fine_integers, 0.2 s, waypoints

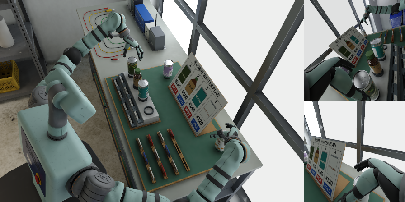R 676 -297 175, 1 71 -70, 100 -1 0, 81, tips 12 -9 104, 18 87 104, 4 88 106. L 623 300 190, -20 -18 -96, -61 80 -3, 76, tips 12 4 105, 17 -86 105, 3 -83 105. Base. Camera 54 -563 1089, 41 48 -78, 80 -60 4
67586,-29685,17536,-17657,-17507,-7352,8060,1243,-861,10358,1786,8740,10449,355,8795,10559,62331,29993,18959,9183,-27414,1626,7633,1226,441,10453,1739,-8611,10520,340,-8292,10524,0,0,0

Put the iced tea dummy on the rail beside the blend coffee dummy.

69358,-34016,16635,-17744,-17471,-7356,8060,1255,-895,10349,1780,8760,10442,360,8816,10556,62763,30904,19568,10281,-26297,2118,7829,1234,535,10445,1735,-8781,10455,345,-8368,10516,-2,-1,-1
